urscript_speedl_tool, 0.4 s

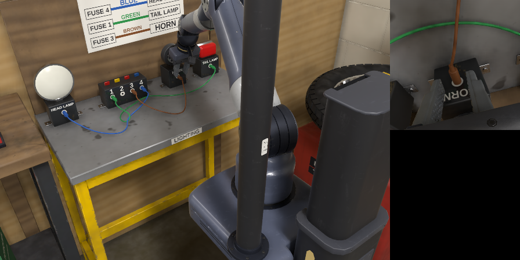R -81 618 1323, -21 93 31, -83 0 -55, 32. Base. Camera 1541, -2 56 83, 100 4 0

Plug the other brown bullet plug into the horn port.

speedl(in_tool([0.065, 0.001, -0.208, 0.00, 0.00, 0.00]), a=5)
rq_move(180)
set_base([0.000, 0.000, 0.000])
